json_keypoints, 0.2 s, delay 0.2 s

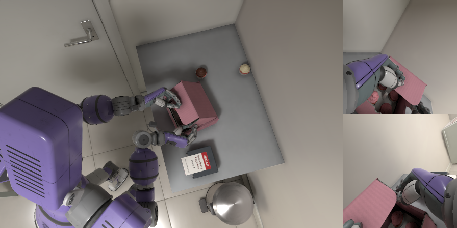R 463 -149 163, 92 -9 -37, -9 -100 1, 0, tips 16 37 125, 25 52 126, 6 51 124, -10 43 56. L 482 -50 220, 24 -90 -36, -97 -24 -5, 0, tips 15 -42 124, 24 -51 125, 6 -49 125, -10 -40 61. Base. Camera 230 -224 1250, 20 16 -97, 63 -78 0
{"right": {"points": [352.4, -139.0, 207.5, 464.2, -139.5, 162.8, 462.3, -159.4, 162.9], "thumb": [15.8, 36.9, 124.5], "index": [24.8, 52.4, 125.8], "middle": [6.1, 51.3, 123.5], "ring": [-9.9, 43.5, 55.6]}, "left": {"points": [453.2, 58.6, 262.5, 472.7, -52.0, 219.0, 492.1, -47.2, 220.0], "thumb": [15.2, -42.3, 124.0], "index": [23.7, -51.4, 124.8], "middle": [6.0, -49.3, 124.6], "ring": [-9.8, -40.1, 61.1]}, "base": [0.0, 0.0, 0.000]}

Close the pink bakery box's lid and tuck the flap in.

{"right": {"points": [352.1, -138.8, 207.5, 464.0, -136.6, 162.5, 461.8, -161.4, 162.7], "thumb": [15.6, 33.8, 124.6], "index": [24.8, 55.5, 126.1], "middle": [6.1, 54.4, 123.9]}, "left": {"points": [453.9, 57.9, 261.1, 473.4, -52.6, 217.3, 492.7, -47.7, 218.3], "thumb": [15.2, -45.9, 122.6], "index": [23.4, -50.1, 124.5], "middle": [5.9, -47.9, 124.0], "ring": [-9.8, -40.6, 59.9]}, "base": [0.1, 0.1, 0.000]}
